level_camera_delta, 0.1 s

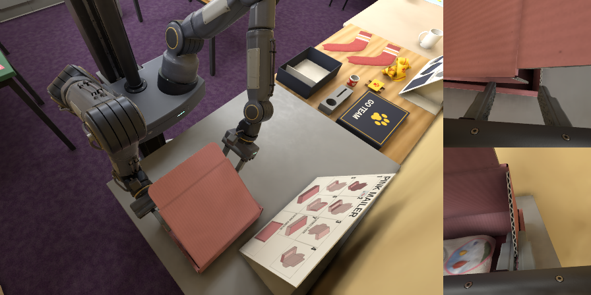R -144 718 188, 64 26 -72, -75 2 -66, 2. L 36 699 385, -36 87 -34, -69 0 73, 56. Base. Camera 832, 1 83 55, 100 -2 0

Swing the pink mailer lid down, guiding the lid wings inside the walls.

R500501500499499500498 L499502500500500500500 B500500500
